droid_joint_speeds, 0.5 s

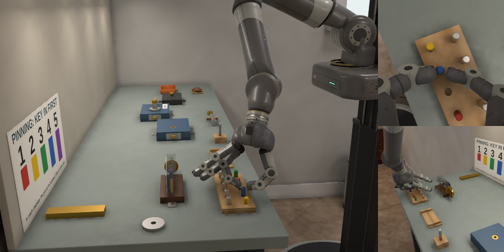R joints 10 59 47 120 55 -26 -4, 528 348 38, 32 43 -85, 86 -51 7, 13, tips 0 -19 158, 30 124 157, 0 17 160, -30 122 160. Torso joints 865. Base. Camera 791 1256 504, -13 -95 -30, -99 14 -3

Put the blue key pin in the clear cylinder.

[0.00, 0.00, 0.00, 0.00, 0.00, 0.00, 0.00, 1.00, 0.000, 0.012, 0.000, 0.000, 0.000, 0.000, 0.000, -0.018, 0.000, 0.000, -0.002, 0.002, 0.000, 0.000, 0.000, 0.000]
